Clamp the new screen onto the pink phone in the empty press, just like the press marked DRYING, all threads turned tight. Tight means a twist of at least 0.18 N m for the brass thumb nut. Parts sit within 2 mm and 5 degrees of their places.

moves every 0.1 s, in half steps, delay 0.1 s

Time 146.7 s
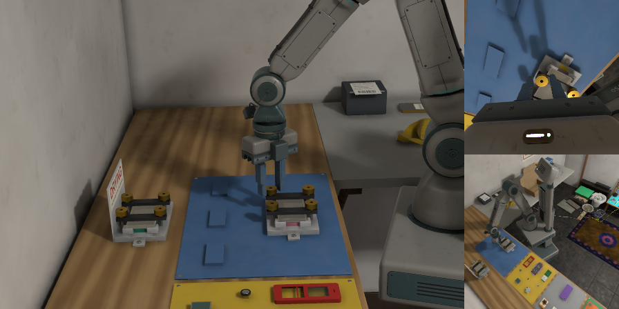C522 R511660580500600499572501569034e574539574

R500500500500380500500
R502500501500380500500
R500500500500380500500
R500500500500380500500
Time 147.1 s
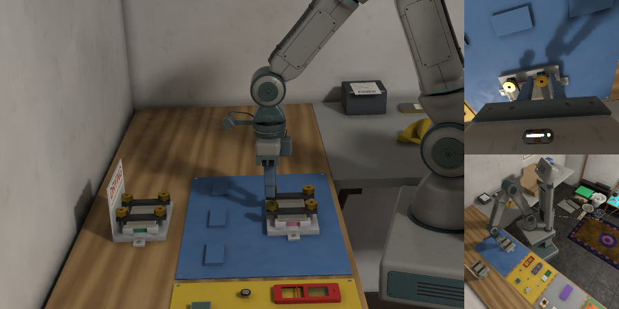C522 R511660579500600499493501600034e574539577

R500500500502380501500
R500500500502380501500
R500500500500380500500
R500500500500380500500
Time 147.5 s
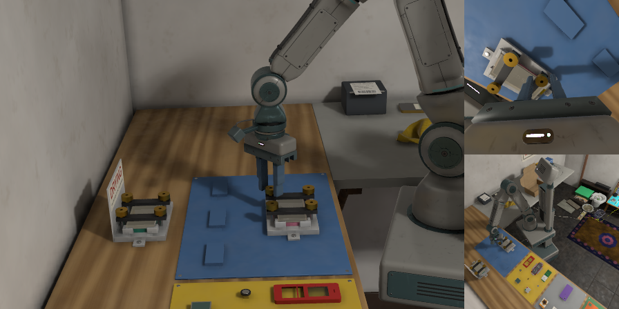C522 R511660579500600500419500558034e574540579

R502500501500380500500e503504525
R500500500500380500500
R499500502500380500500
R500500500500380500500
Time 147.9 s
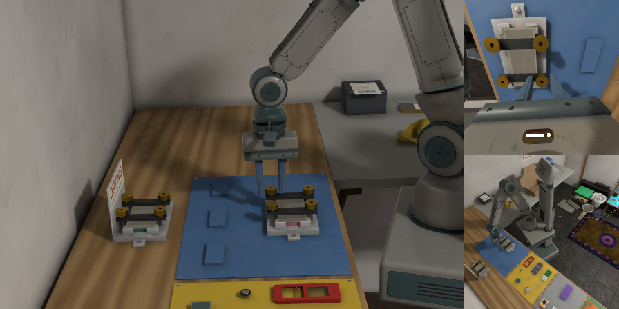C522 R511660579500600499401500485034e575540583

R500500500500380500500
R500500500500388500500
R500500500500428500500
hold
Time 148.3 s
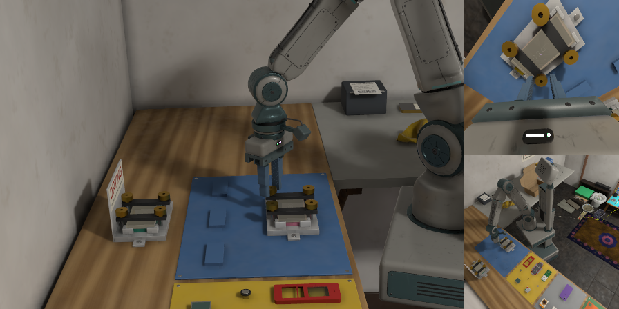C522 R511660579500600499453500412034e575542589

hold
hold
R500500500500548500482
R500500500500596500500
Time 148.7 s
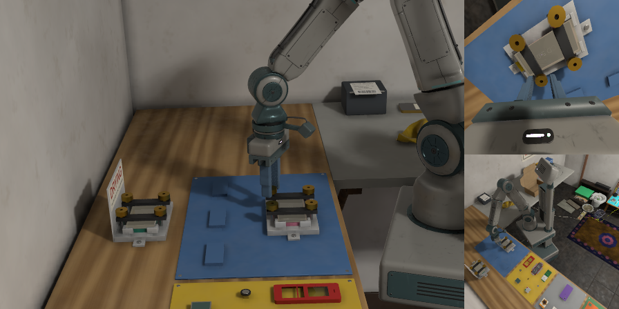C522 R511660579500600499454499411034e575541589

R500500500500618500500
R500500500500620500500
R500500500500618500500
R500500500500618500500
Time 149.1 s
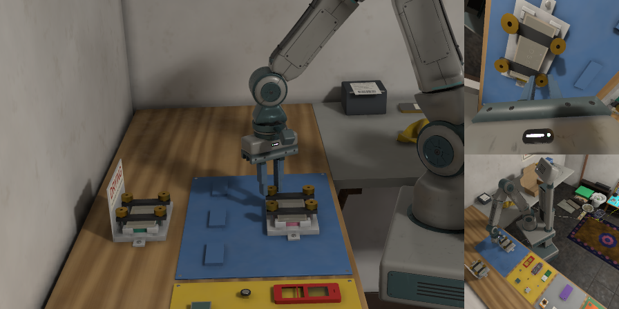C522 R511660579500600499406500465025e575541584

R500500500500620500500
R498500499500620500500
R498498499500618500500
R498498499500618500500
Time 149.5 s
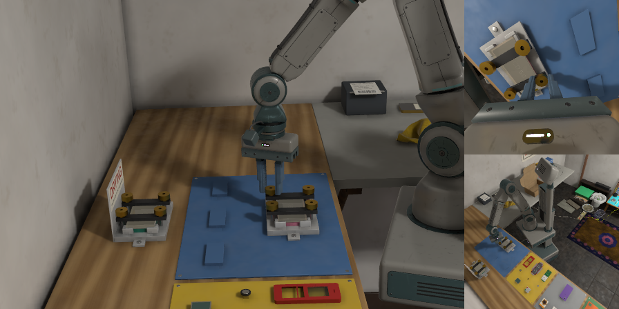C522 R511660580500600499419500558025e574540579

R498498499500620500500
R498498499500620500500
R498498499500620500500
R498498499500618500500
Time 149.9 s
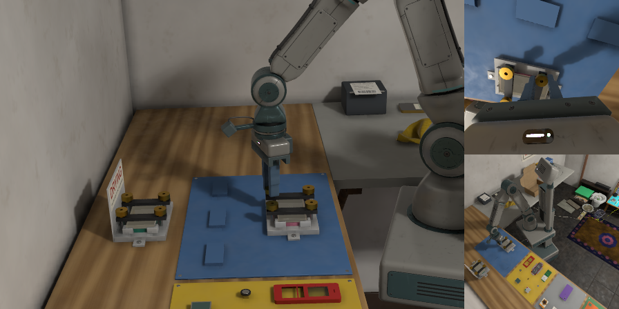C522 R511660579500600499481501598025e574539576

R498498499500618500500
R498498499500620500500
R500498500500620500500
R500498500500618500500
